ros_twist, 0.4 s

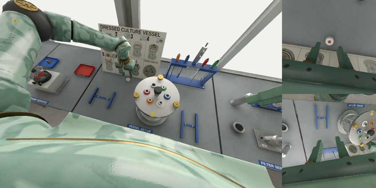R 294 -254 1163, 1 24 -97, -25 94 23, 34. L 499 212 884, 0 -1 -100, 4 100 -1, 45. Base. Head 15 62. Camera 118 16 1385, 46 12 -88, 25 -97 0

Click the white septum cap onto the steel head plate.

right_twist: {linear: {x: 0.000, y: 0.000, z: 0.000}, angular: {x: 0.00, y: 0.00, z: 0.00}}
right_gripper: {position: 0.034}
left_twist: {linear: {x: -0.002, y: 0.003, z: -0.100}, angular: {x: 0.02, y: 0.01, z: 0.00}}
left_gripper: {position: 0.045}
cmd_vel: {linear: {x: 0.000, y: 0.000}, angular: {z: 0.000}}
head: {pan: 0.00, tilt: 0.00}
